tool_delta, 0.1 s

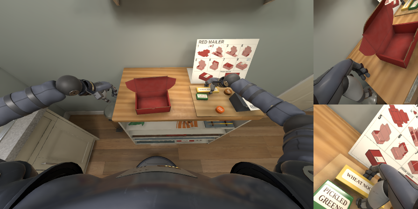R 378 590 510, 0 100 0, -1 0 100, 57, tips 15 11 124, 24 84 126, 6 82 125, -10 40 66, -21 40 59. L -256 474 350, 0 100 0, -41 0 -91, 26, tips 15 -26 125, 24 -67 125, 6 -68 125, -10 -40 66, -22 -39 60. Base. Head 0 57. Camera 1496, 0 84 54, 100 0 0

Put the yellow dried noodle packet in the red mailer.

R500500500500500500493t500504500i500496500m500495500r500500500l500500500 Lt499500500i500500500m500501500r500500500l500500500 B500500500
